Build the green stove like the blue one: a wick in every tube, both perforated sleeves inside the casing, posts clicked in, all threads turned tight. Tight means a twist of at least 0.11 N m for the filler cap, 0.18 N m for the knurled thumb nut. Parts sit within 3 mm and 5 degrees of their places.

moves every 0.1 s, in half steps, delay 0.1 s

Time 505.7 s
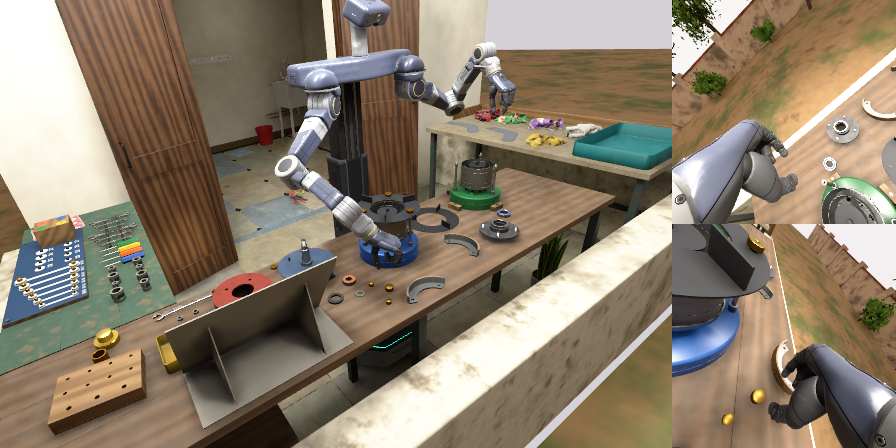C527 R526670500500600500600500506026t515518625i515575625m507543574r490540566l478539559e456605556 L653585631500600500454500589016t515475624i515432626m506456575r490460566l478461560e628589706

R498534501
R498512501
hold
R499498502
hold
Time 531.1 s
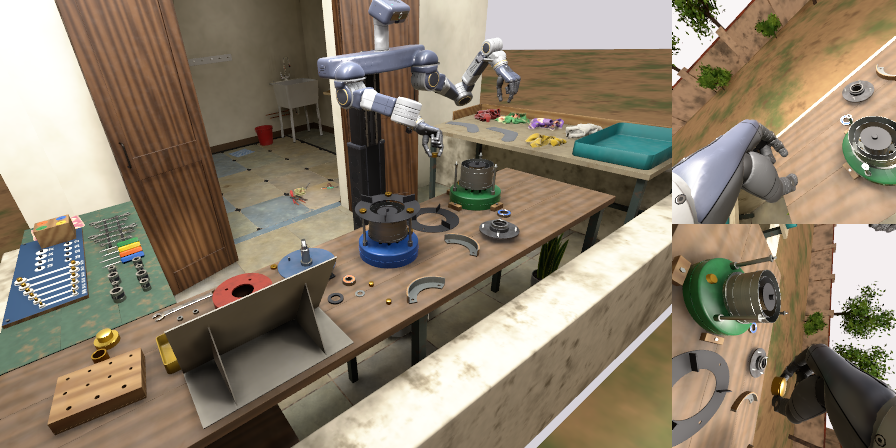C527 R596626642499572430600500499011t514529624i516565625m507544565r490542558l479541552e561572603 L680585683500600500452500588016t515475624i515432626m506456575r490460566l478461560e654589757

R549550573502468499500t502509498i501491498m500501499l500501499e538516545
R547556571502468501500t501510497i501489497m500501498r500501498e532516542
R548560569500470500500t501512497i502488497
R548560567501470498500t501513496i502487496
R548560567502468499500e521520539
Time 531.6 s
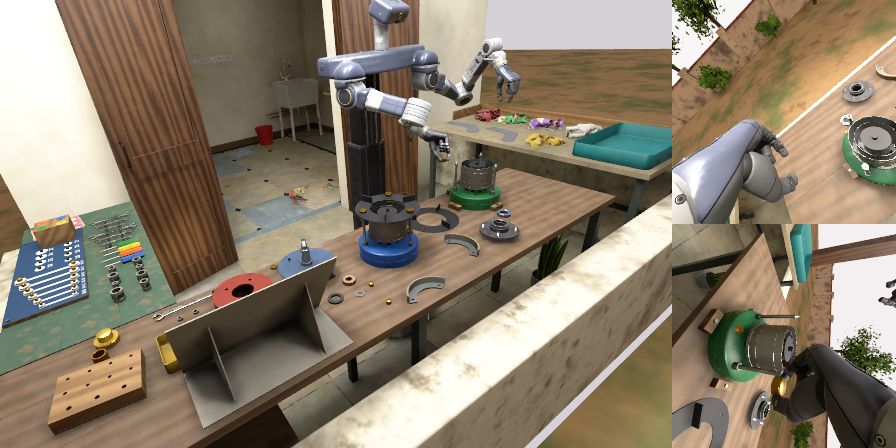C527 R611641661519571433596501528010t515530624i516565625m507545563r490543556l478542551e571577616 L680585683500600500452500588016t515475624i515432626m506456575r490460566l478461560e654589757

R548560569502468499500e520518541
R547558566502470499500e520518543
R544556559502472501500
R540550529500480500500
R534544497501488498500
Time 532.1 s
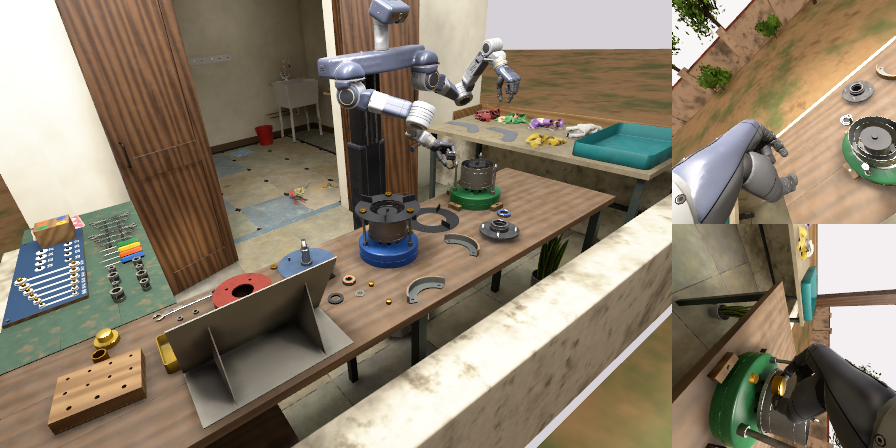C527 R625657679536572441585501553010t515530624i516565625m507545563r490543556l478542551e575583627 L680585683500600500452500588016t515475624i515432626m506456575r490460566l478461560e654589757

R528534474502494499500
R518526470e493502488
R510516480t500510497i501489497
R504504493t500506499i500493499
Rt500504499i500495499
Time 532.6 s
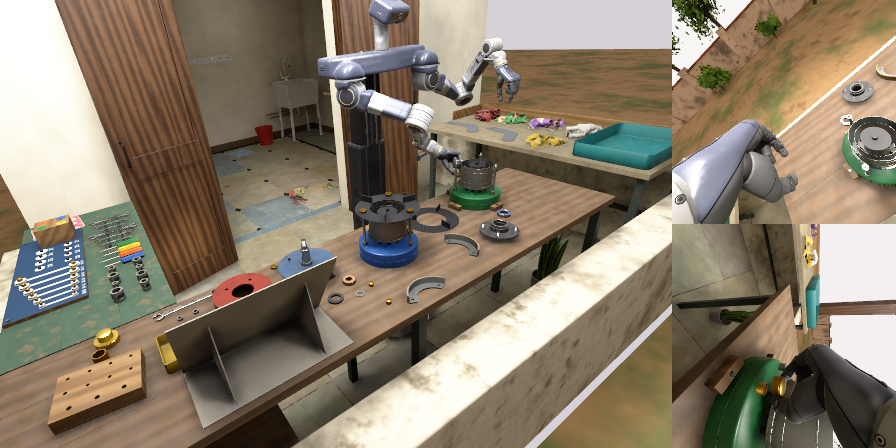C527 R632665674539572442583500556010t515530624i516565625m507545563r490543556l478542551e574584625 L680585682500600500452500588016t515475624i515432626m506456575r490460566l478461560e654589757

Rm500500501r500500501l500500501
hold
Rt500506499m500499502r500499501l500499501
hold
hold
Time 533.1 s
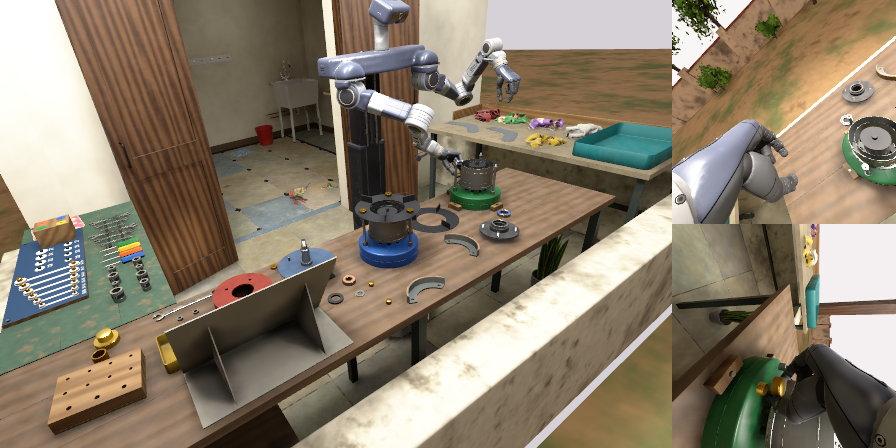C527 R632665674539572443583500556011t515529624i515565625m507544565r490542558l478541552e574584625 L680585682500600500452500588016t515475624i515432626m506456575r490460566l478461560e654589757

R496498499
hold
hold
hold
R499508489502500501500
R501518480505500503500
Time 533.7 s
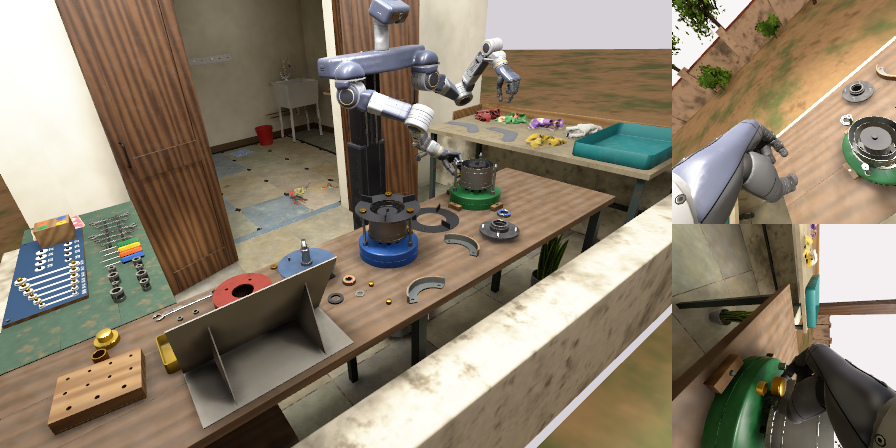C527 R632665673539572443583500556010t515529624i515565625m507544565r490542558l478541552e573584624 L680585683500600500452500588016t515475624i515432626m506456575r490460566l478461560e654589757

R501518482
R500514492
R499516498
R498518501
R498512501
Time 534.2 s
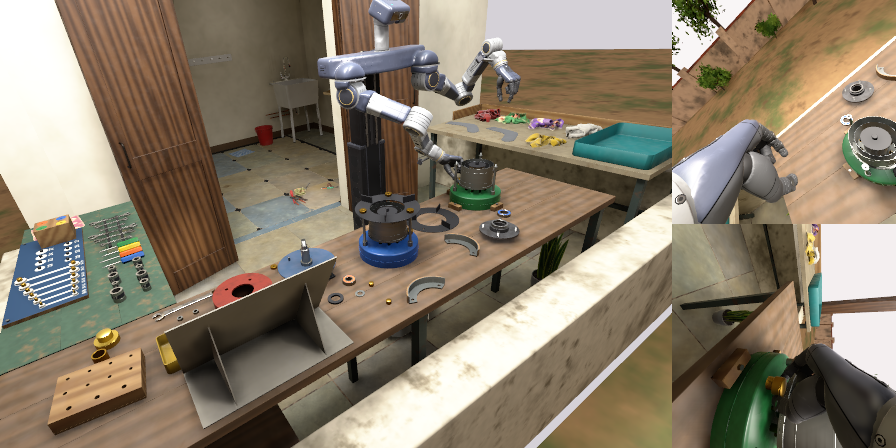C527 R632671670537574444583500556010t514530624i515566625m507544565r490542558l478541552e571587623 L680585683500600500452500588016t515475624i515432626m506456575r490460566l478461560e654589757

hold
Ri501492498
Rt501507498i501491497m500501499r499501499
Rt502508498i502489497l501501499
Rt502510497i502488497m500501499
Rt501508498i501491498r500500499l500500499
Rt500502499i500497499r501500500l500499500
Rt500499500i500501500r500500501l500499501
Rt500497500i500502500m500499501
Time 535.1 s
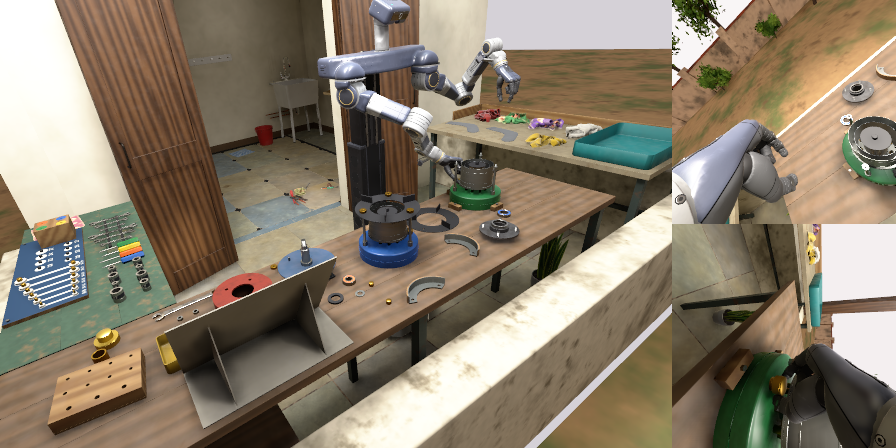C527 R632671670537574444583500556011t514530624i515566625m507545564r490543557l478541552e571587623 L680585683500600500452500588016t515475624i515432626m506456575r490460566l478461560e654589757

Rt500497500i500503500
Rt500496500i500503500
hold
Rt501497500m500500503r500499502l500500502
Rt501497500m500500506r500498504l500500503
